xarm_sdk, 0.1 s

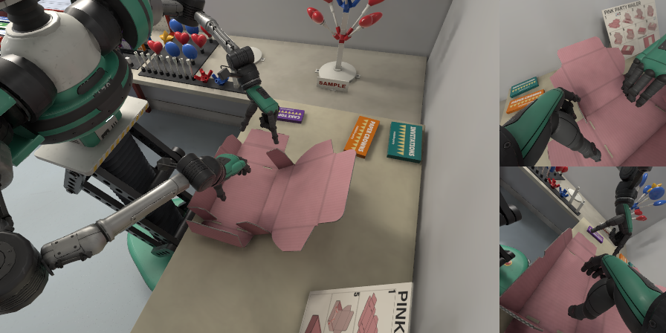R 383 -2 113, 5 1 -100, -2 100 1, 73, tips 15 3 124, 21 91 126, 3 91 125, -13 91 122, -28 92 108. L 405 178 129, -7 -43 -90, -98 18 -1, 72, tips 15 13 123, 15 -106 124, 6 -44 74, -10 -40 66, -22 -39 59. Base. Camera 670 -374 773, -30 53 -79, 92 37 -11
right.set_servo_cartesian([383.0, -1.8, 112.6, 179.6, 2.6, -178.6])
right.set_gripper_position(647)
right.move_thumb(14.6, 2.8, 124.5)
right.move_index(20.7, 90.8, 125.6)
right.move_middle(3.5, 91.0, 125.2)
right.move_ring(-12.7, 90.9, 121.8)
right.move_little(-27.7, 92.5, 108.0)
left.set_servo_cartesian([405.5, 177.9, 129.3, -179.4, -26.1, -100.8])
left.set_gripper_position(641)
left.move_thumb(14.8, 12.7, 122.8)
left.move_index(15.0, -105.6, 123.7)
left.move_middle(6.3, -43.6, 73.9)
left.move_ring(-10.0, -39.9, 65.8)
left.move_little(-21.7, -39.3, 59.5)
base.move(0.0, 0.0, 0.0)

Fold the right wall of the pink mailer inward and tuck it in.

right.set_servo_cartesian([384.0, -2.3, 65.3, 179.5, 2.7, -178.6])
right.set_gripper_position(652)
right.move_thumb(14.6, 2.9, 124.5)
right.move_index(20.7, 91.0, 125.5)
right.move_middle(3.5, 91.1, 125.2)
right.move_ring(-12.8, 91.1, 121.8)
right.move_little(-27.8, 92.6, 108.0)
left.set_servo_cartesian([409.8, 182.9, 131.5, -181.8, -30.1, -91.2])
left.set_gripper_position(640)
left.move_thumb(14.7, 13.4, 123.2)
left.move_index(14.8, -105.1, 124.0)
left.move_middle(6.3, -43.7, 74.0)
left.move_little(-21.4, -39.3, 59.6)
base.move(0.1, 0.1, 0.0)
